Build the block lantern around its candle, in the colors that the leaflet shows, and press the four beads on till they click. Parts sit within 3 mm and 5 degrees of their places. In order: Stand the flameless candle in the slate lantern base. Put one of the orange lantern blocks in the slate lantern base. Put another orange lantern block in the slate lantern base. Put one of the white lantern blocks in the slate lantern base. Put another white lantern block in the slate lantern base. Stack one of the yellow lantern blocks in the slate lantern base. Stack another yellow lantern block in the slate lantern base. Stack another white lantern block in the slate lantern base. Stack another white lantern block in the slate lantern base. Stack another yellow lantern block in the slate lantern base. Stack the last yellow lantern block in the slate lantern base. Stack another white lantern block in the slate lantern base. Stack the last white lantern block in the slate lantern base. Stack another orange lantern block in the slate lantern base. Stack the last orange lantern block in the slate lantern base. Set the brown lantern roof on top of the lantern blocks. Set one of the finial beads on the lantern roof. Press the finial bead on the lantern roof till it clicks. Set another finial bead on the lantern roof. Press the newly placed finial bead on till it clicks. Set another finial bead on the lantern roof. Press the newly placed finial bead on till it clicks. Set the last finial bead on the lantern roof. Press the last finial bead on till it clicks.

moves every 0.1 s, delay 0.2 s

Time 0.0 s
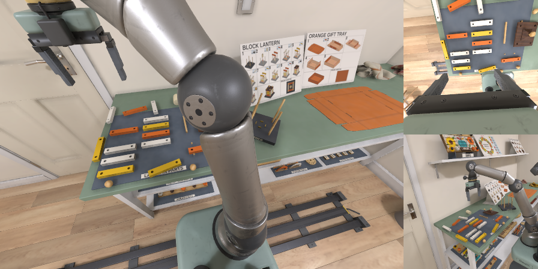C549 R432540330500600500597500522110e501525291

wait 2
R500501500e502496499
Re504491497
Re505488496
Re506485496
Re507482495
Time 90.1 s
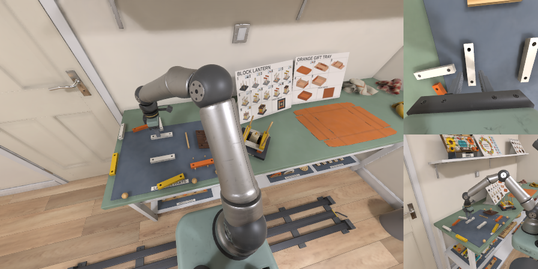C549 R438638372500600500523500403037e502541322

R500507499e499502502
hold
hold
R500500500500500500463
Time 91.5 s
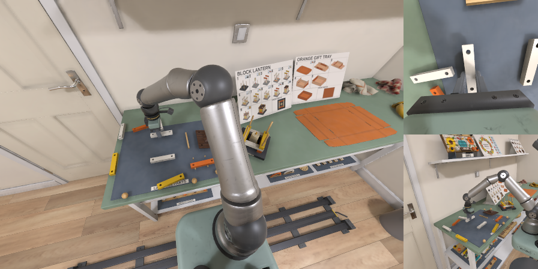C549 R442636371500600500521500402021e505538319

R556482500500509499500
R559485500500509499500
R559486500499509500500e526485477
R559486501499510500500e524487477
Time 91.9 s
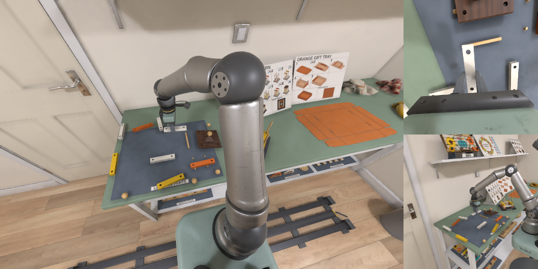C549 R466627372500600501508501400021e516529308

R558486501500510500500
R558485500500509499500
R559485500500509499500
R558486501499509500500
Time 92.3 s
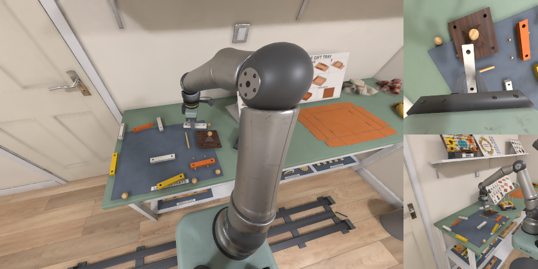C549 R492620372500600500493500400021e525523297

R558485501499509500500
R558485501500510499500
R558485500500510499500
R559486500500509500500
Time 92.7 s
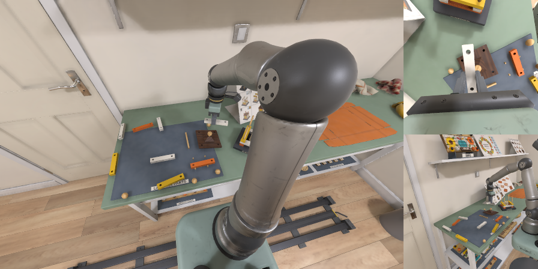C549 R518614372500600500478500402021e529521289

R559486500500509500500
R558486500500509499500
R557486501500509499500
R557486501500509500500
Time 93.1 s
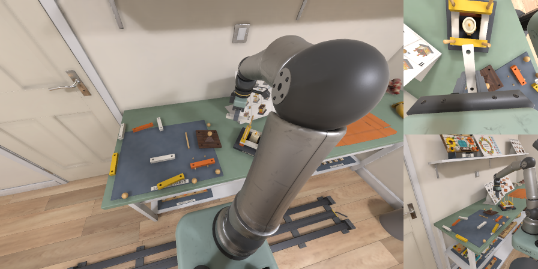C549 R545607372500600500464500407021e533520287

R553489500500509500500
R536499500500506499500
R518509500500503499500
R506508500
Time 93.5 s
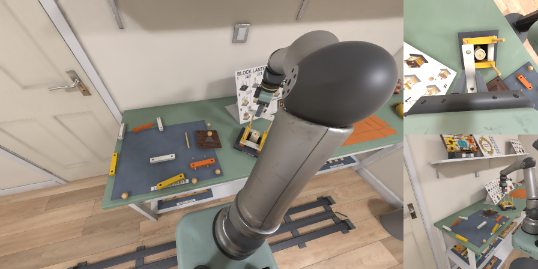C549 R566603373500600500453500412021e538522290

hold
R499500500
hold
hold
